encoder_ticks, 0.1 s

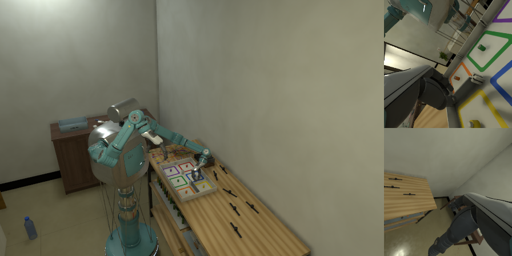R joints 115 31 -50 71 66 -115 30, 505 -258 638, 0 0 -100, 100 0 0, 96, tips 15 -12 123, 21 106 124, 4 106 125. L joints 44 38 -38 55 99 -88 -125, 480 291 89, 25 -25 -94, 45 88 -12, 12, tips 15 -34 124, 21 -60 125, 4 -60 125. Torso joints 447. Base. Camera 1213 -1214 1406, -41 79 -46, 88 48 3
3351,2404,1482,2860,2794,737,2388,96,15,-12,123,21,106,124,4,106,125,2554,2485,1620,2673,3171,1050,628,12,15,-34,124,21,-60,125,4,-60,125,447,0,0,2048

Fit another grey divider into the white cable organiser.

3353,2403,1482,2858,2793,737,2387,96,15,-12,123,21,106,124,4,106,125,2470,2597,1660,2771,3221,1149,722,12,15,-34,124,21,-60,125,4,-60,125,446,0,0,2048
